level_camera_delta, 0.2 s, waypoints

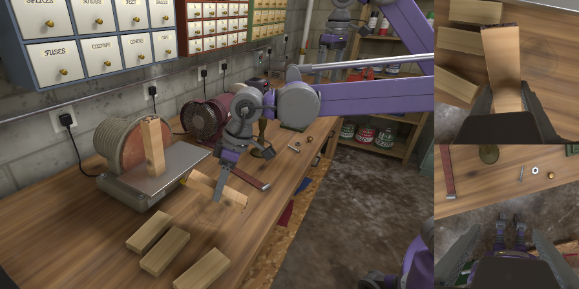R 350 211 808, 0 100 0, 81 0 59, 80. L 7 418 504, -25 97 -2, 25 9 96, 39. Camera 543, 0 49 87, 100 -1 0

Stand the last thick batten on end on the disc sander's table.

R500500500 L488471521502497519461
